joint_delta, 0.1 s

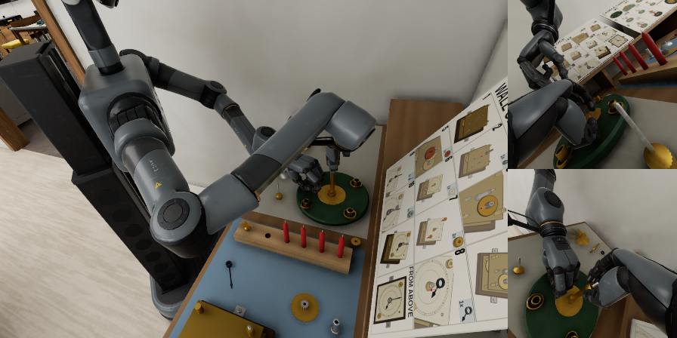R joints 6 80 4 108 108 -74 -40, 503 -376 135, -1 2 -100, 52 85 1, 13, tips 17 31 124, 25 60 125, 6 62 124, -14 43 56. L joints 59 4 -85 74 -17 -18 82, 462 -353 35, 23 -53 -82, -34 74 -58, 3, tips 17 -33 107, 25 -61 109, 6 -44 75, -13 -40 67. Torso joints 562. Base. Camera 165 -822 629, 20 73 -66, 92 -38 -14

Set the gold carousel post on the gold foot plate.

R476507512519483529543487t501511497i500494497m500493497r500500500 L492497503493492505499502t500502500i500500499m500500500r500500500 B500500500
